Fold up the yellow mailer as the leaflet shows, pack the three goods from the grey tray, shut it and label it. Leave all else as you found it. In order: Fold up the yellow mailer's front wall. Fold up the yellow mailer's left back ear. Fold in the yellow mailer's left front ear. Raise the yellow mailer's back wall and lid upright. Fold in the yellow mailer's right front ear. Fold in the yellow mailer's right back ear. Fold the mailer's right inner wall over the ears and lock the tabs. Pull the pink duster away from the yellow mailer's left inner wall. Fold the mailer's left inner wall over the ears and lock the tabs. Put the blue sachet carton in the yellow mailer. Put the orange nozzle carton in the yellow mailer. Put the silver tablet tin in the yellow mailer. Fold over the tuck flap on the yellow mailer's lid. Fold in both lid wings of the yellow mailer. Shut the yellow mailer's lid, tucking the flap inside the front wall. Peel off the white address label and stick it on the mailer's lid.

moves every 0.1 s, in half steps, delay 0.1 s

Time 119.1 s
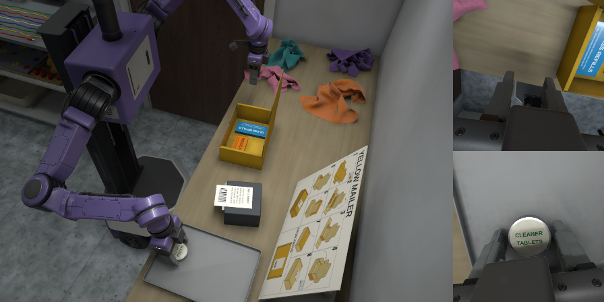C550 R469739355524597494473500404066e376701381 L528708518500600500473500404040e477627579

hold
R500500500500500500497
hold
R500500500500500500497
hold
R500498500500500500497
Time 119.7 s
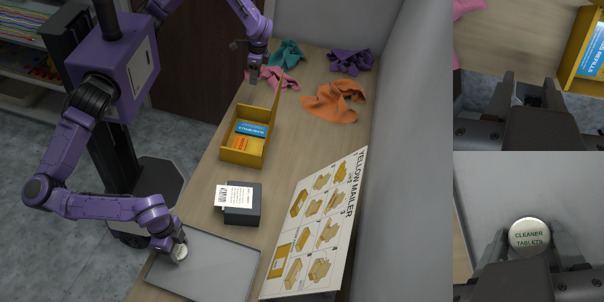C550 R469739355524597494473500404060e376701381 L528708518500600500473500404040e477627579

hold
R500498500500500500497
hold
R500500500500500500497
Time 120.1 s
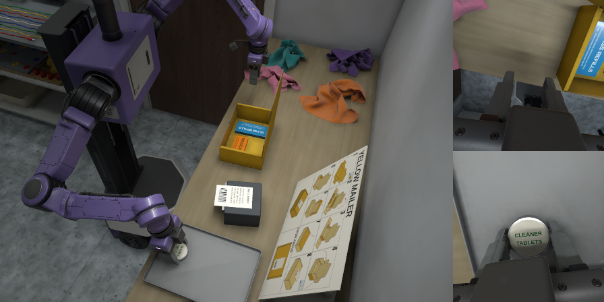C550 R469739355524597494473500404055e376701381 L528708518500600500473500404040e477627579

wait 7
R500496500
R500488500
R500464500
R499434502
R504404508e514464483
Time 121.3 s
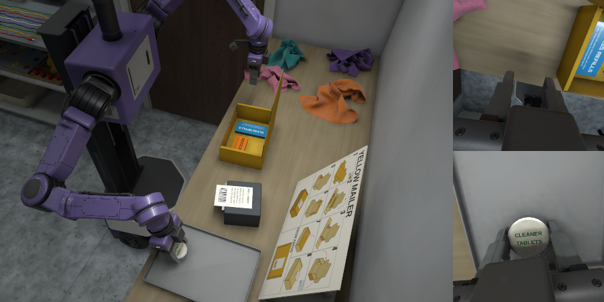C550 R469735355524597494473500404055e376700380 L528708518500600500473500404040e477627579

R509386519e519452479
R526392550e529442475
R548418594e540428473
R570450633
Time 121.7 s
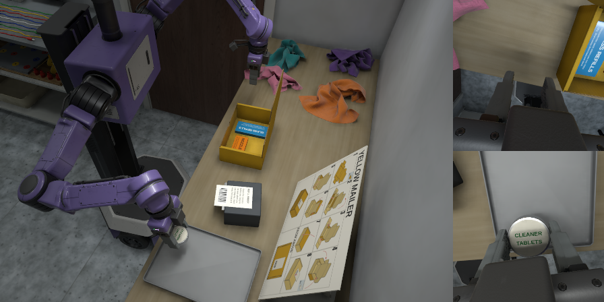C550 R472715363524597494473500404055e381689376 L528708518500600500473500404040e477627579

R582474655
R584486662500500500500
R585494666
R583496666
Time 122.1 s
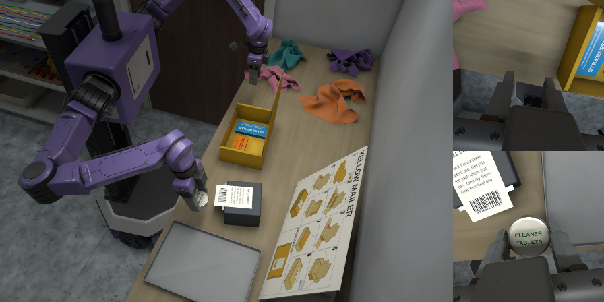C550 R485712387523597493473499404055e389674372 L528708518500600500473500404040e477627579

R585498666e627364535
R581500663e633386551
R579504658e633410564
R573508650e626430574
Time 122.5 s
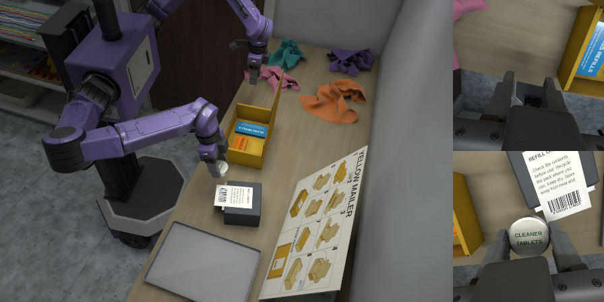C550 R501711419522597492473499404055e417645381 L529708518500600500473500404040e477627579

R567510642e618448580
R562514637e608464584
R559516633e603476588
R554516623e591486585
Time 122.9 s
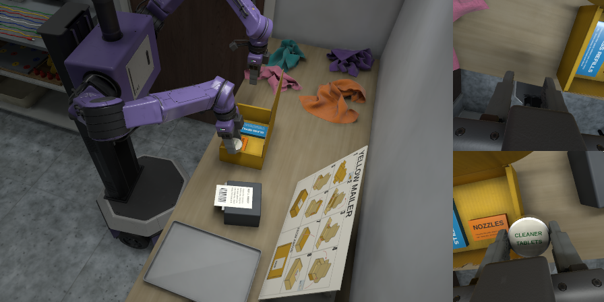C550 R510713440522597492473499404055e432638392 L528708518500600500473500404040e477627579

R547514607e574494577
R533510575
R519506541
hold
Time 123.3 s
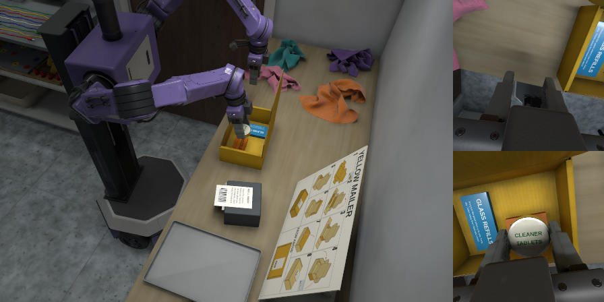C550 R517716458523597493473499404055e446636406 L529708518500600500473500404040e477627579

hold
hold
hold
R514504496
